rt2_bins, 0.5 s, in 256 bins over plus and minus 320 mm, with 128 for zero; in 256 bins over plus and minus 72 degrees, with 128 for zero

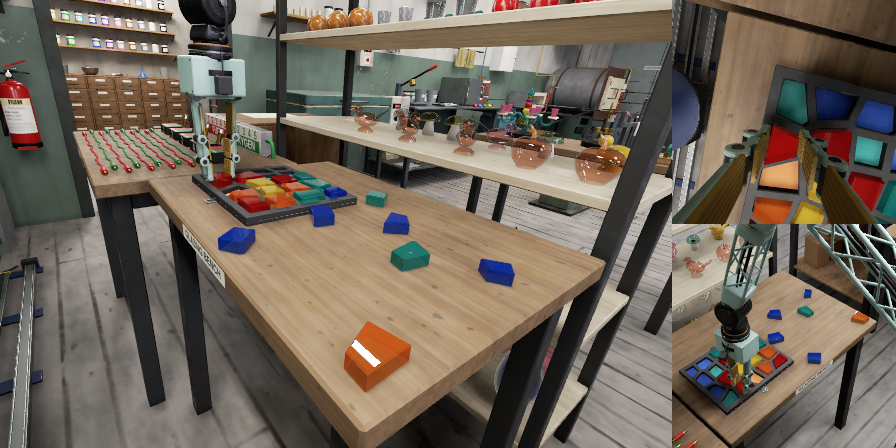R 669 187 857, 0 0 -100, 100 10 0, 41. Camera 384 -637 1073, 58 72 -38, 80 -60 6

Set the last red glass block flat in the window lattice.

0 128 128 125 128 127 128 209
